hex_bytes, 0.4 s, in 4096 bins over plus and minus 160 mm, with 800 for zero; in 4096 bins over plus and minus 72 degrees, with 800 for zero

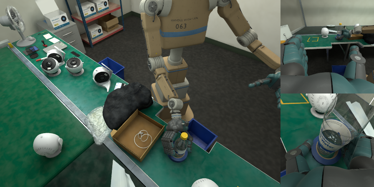R 194 920 363, 2 50 -87, -95 -26 -17, 102, tips 0 -64 181, 43 64 184, 14 64 184, -14 64 184, -43 64 184. L 749 749 632, -73 7 -68, -69 -1 73, 156, tips 0 97 180, 43 -93 183, 14 -93 183, -14 -93 183, -43 -93 183. Camera 966, -3 75 66, 100 4 0

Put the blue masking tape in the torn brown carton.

8818047CD8008008007098008008008008008008008008008008008008008008007FE7FD804800800800000800800800800800800800800800800800800800800800
